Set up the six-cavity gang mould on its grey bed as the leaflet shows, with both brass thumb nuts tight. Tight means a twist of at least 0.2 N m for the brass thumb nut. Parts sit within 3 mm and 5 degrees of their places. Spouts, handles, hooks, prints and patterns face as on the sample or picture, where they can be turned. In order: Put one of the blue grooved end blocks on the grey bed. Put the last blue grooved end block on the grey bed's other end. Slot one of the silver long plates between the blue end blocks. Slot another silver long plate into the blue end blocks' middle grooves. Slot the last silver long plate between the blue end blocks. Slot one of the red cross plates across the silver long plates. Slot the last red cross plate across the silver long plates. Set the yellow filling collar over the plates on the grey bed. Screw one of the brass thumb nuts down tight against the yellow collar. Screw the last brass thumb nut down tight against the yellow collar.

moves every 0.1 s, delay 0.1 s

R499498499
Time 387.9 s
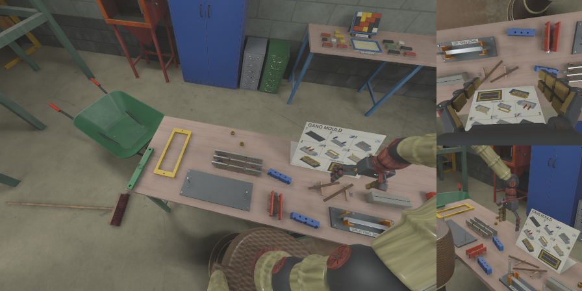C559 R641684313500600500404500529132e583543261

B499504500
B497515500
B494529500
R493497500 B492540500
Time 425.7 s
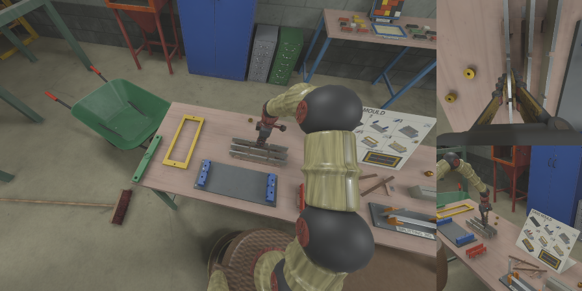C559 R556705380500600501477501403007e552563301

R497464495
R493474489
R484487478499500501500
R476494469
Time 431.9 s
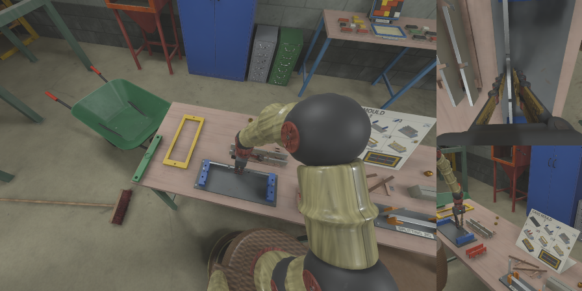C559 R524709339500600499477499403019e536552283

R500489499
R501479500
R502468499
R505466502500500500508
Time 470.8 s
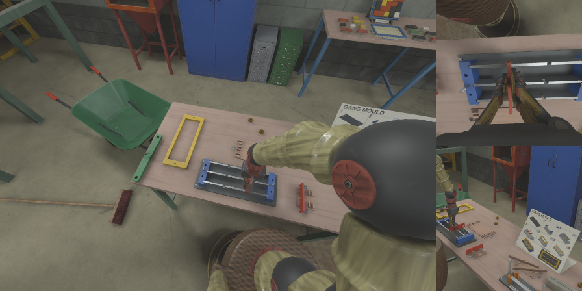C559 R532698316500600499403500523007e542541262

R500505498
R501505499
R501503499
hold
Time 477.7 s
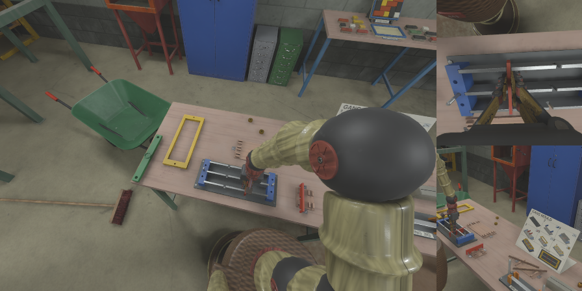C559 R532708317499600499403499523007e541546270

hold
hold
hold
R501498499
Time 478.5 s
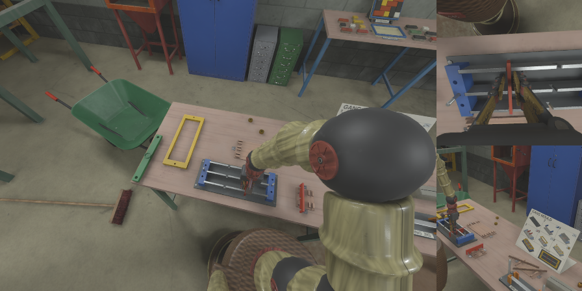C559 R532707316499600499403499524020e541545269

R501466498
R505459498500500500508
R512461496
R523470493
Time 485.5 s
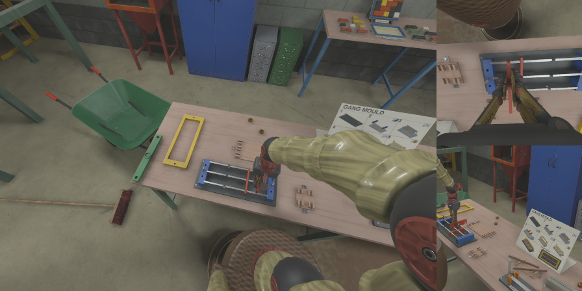C559 R536684314501600499403501524007e545535247

R444498515
R446499514
R452504512
R460511510500500501500
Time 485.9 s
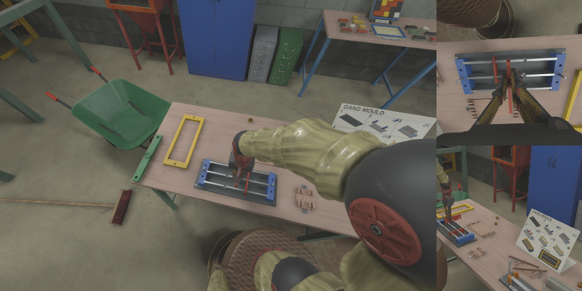C559 R515684320501600500403501524007e538537255

R473519507
R485524504
R494521501
R498514499
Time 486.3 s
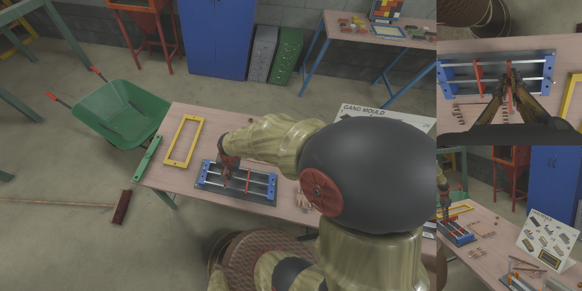C559 R507693323501600499403501524007e533541263

R500506498
hold
hold
hold
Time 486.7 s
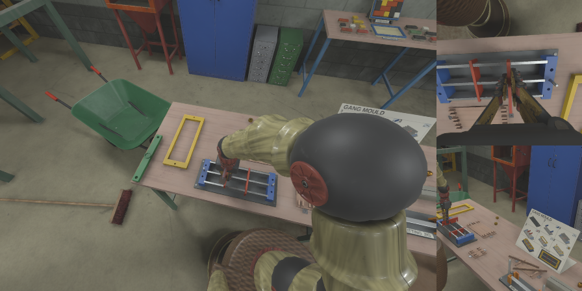C559 R507695323500600500403500524007e532542265

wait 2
R501501499
R501504499
R501505499501499500500
R501503499
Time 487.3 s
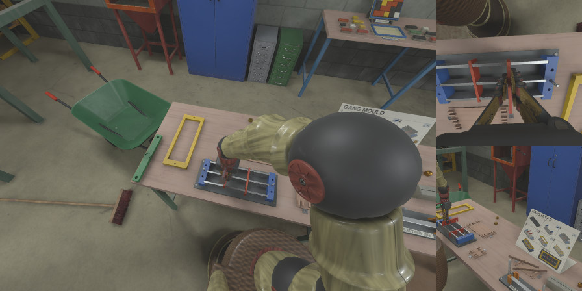C559 R507697323500600500403500524007e531543266

R501503498
R501504498
R501506499
R501505499
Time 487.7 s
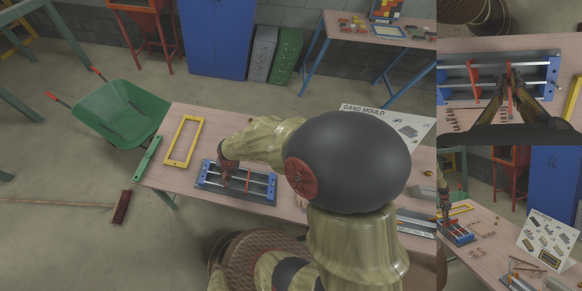C559 R507699323500600501403500523007e531544268

R501503499
hold
hold
hold
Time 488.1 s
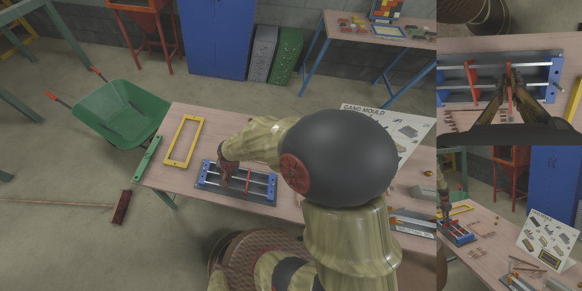C559 R507701323500600500403500523007e530545268

hold
R500502499
R500506499
R500509499
R501509499
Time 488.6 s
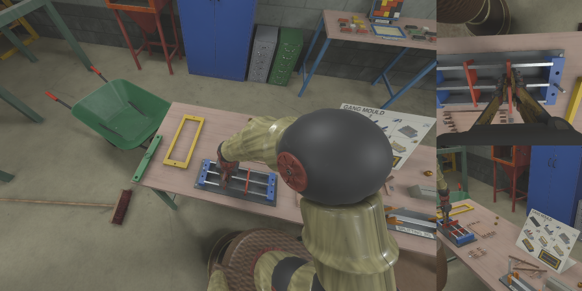C559 R507703323500600500403500523007e529546270

R501509498
R501507499
R500505499
R501504499
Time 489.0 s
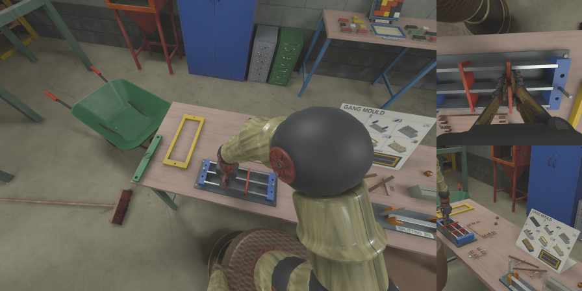C559 R507707323500600500403500523007e528548273

hold
hold
R500499498500500500513
hold
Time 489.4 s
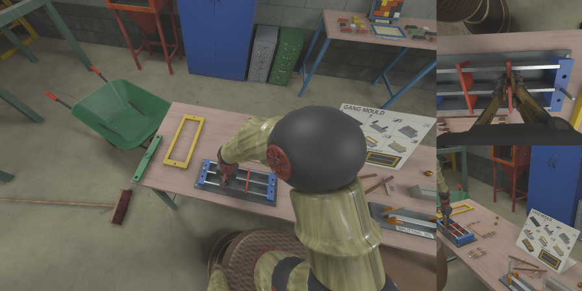C559 R507708323500600500403500523007e528548274

R501499499
R501499499
hold
hold
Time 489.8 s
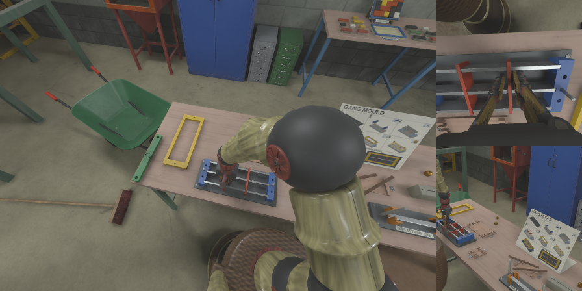C559 R507708323500600500403500523020e528549274

R501497499
R501491499
R500483499
R500469499
R499458501500500500522
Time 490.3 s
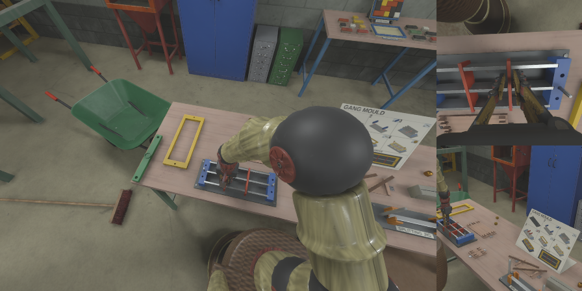C559 R507704322500600500403500523020e530545269

R495456508
R490464517500500500500
R482476530
R476487540
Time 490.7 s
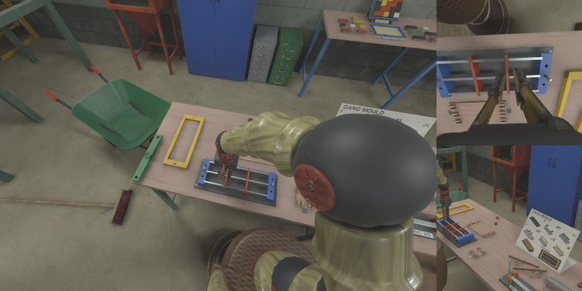C559 R504688328500600501403500523021e531541265

R472495546
R471497548
R471498547
R472497547
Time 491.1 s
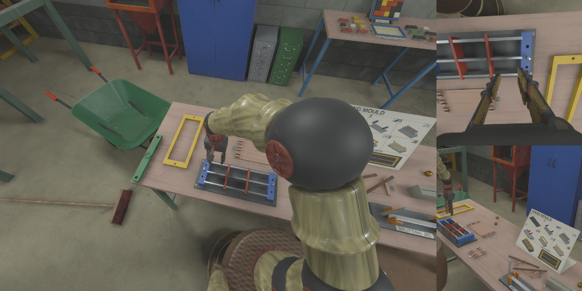C559 R492686347501600499403501523042e524548278

R472498547
R471498548
R471499548
R471498548
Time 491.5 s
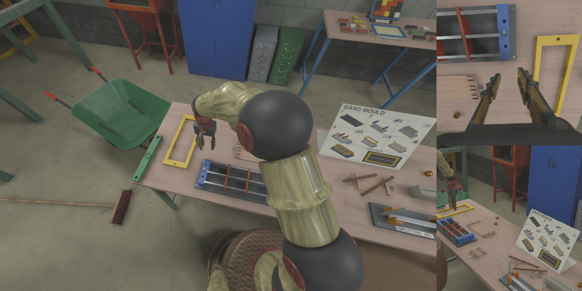C559 R480686367501600499403501523042e517558292

R471499547
R472501545
R477510538
R482518529
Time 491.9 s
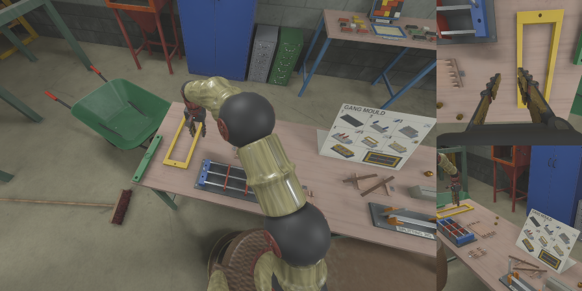C559 R468687386501600499403501523042e510571304

R489526518
R494527509
R499522502
R501513499
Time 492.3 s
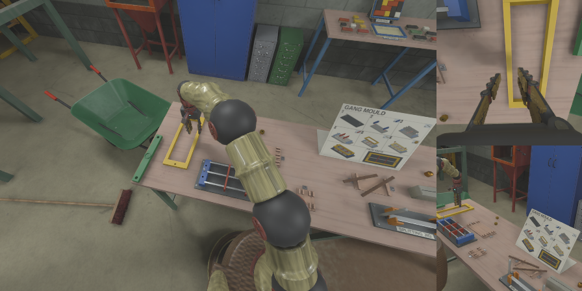C559 R464698393501600499403501523042e507581309

hold
R501500499
hold
hold
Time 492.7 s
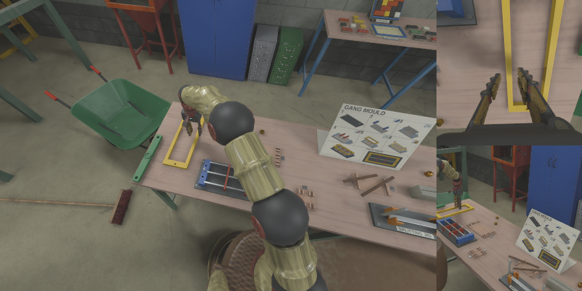C559 R464701394500600500403500523042e506582310

hold
R501498498
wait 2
R501498498
R501497498
hold
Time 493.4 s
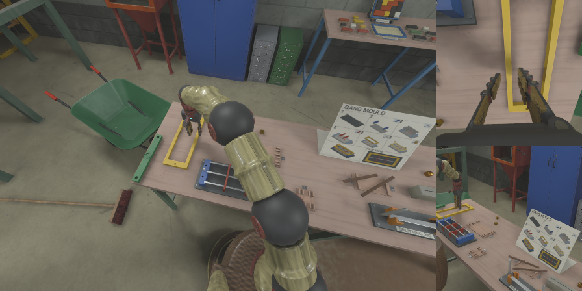C559 R464701394500600500403500523042e507581310

R501497498
hold
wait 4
R501503498
R501508497
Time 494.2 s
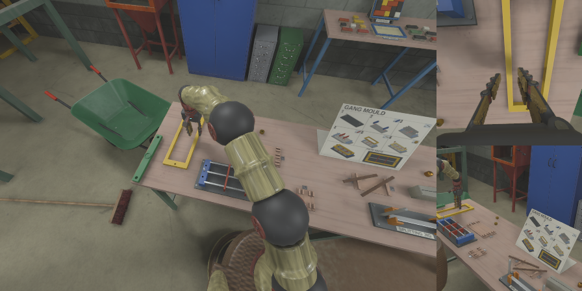C559 R464701393500600500403500523042e507581310

R501515497499500501500
R501519498
R501521498
R500518498501501500468
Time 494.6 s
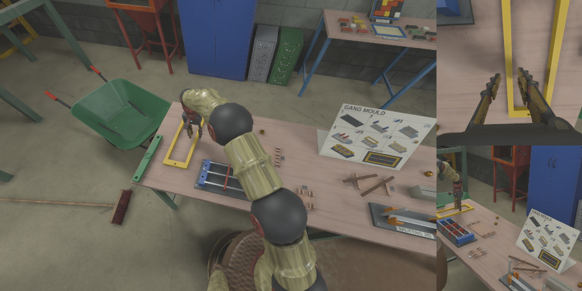C559 R464708393499600499403500523042e506586312

R500512498
R501506499
R501502499
hold
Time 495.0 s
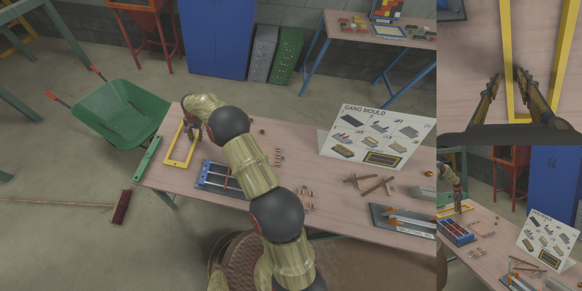C559 R464713393500600500403500524040e505588313

hold
R501498498500499500477
hold
R501498498500500500500
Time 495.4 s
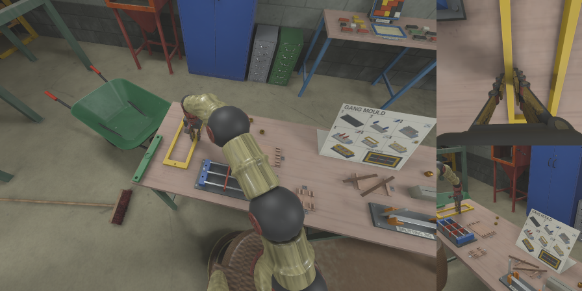C559 R464714393500600500403500523018e505588313

hold
hold
hold
hold
